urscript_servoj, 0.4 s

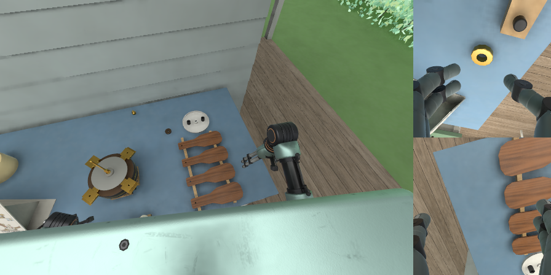R joints -9 10 119 10 -109 -85, 358 -270 247, 0 0 -100, 0 100 0, 126, tips 0 -75 146, 12 74 147, -12 74 147. L joints -36 42 88 14 -58 36, 178 576 86, -5 41 -91, -94 -33 -10, 53, tips 0 36 145, 12 -35 146, -12 -35 146. Torso joints 932. Base. Camera 118 -6 917, 50 -5 -87, -10 -99 0
servoj([-0.1568, 0.1703, 2.0707, 0.1787, -1.9077, -1.4847]) # right
rq_move(0) # right
set_thumb([0.000, -0.075, 0.146]) # right
set_index([0.012, 0.074, 0.147]) # right
set_middle([-0.012, 0.074, 0.147]) # right
servoj([-0.6308, 0.7276, 1.5308, 0.2389, -1.0073, 0.6208]) # left
rq_move(147) # left
set_thumb([0.000, 0.036, 0.145]) # left
set_index([0.012, -0.035, 0.146]) # left
set_middle([-0.012, -0.035, 0.146]) # left
set_torso([0.932])
set_base([0.000, 0.000, 0.0000])

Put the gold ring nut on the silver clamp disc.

servoj([-0.4783, 0.6217, 1.2544, 0.1958, -0.8705, 0.4874]) # left
